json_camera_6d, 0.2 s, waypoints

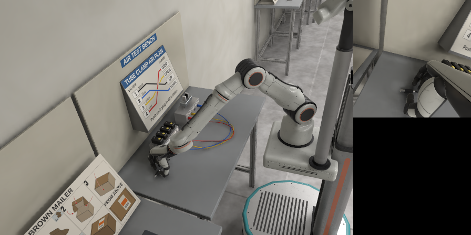R -92 279 1521, -5 86 50, -64 -41 65, 14, tips 24 42 155, 25 92 157, 9 62 105, -14 57 93, -30 56 84. Base. Camera 1122, -13 -79 -60
{"arm": {"position": [-0.092, 0.279, 1.521], "rotation": [-0.769, 0.288, -0.571, -0.638, -0.413, 0.650], "gripper": 0.014, "thumb": [0.024, 0.042, 0.155], "index": [0.025, 0.092, 0.157], "middle": [0.009, 0.062, 0.105], "ring": [-0.014, 0.057, 0.093], "little": [-0.030, 0.056, 0.084]}, "base": [0.000, 0.000, 0.000]}

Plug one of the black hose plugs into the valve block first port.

{"arm": {"position": [-0.091, 0.286, 1.525], "rotation": [-0.764, 0.286, -0.579, -0.643, -0.413, 0.645], "gripper": 0.014, "thumb": [0.025, 0.042, 0.155], "index": [0.024, 0.092, 0.157], "middle": [0.009, 0.062, 0.104], "ring": [-0.014, 0.057, 0.093], "little": [-0.030, 0.056, 0.084]}, "base": [0.001, -0.001, 0.000]}
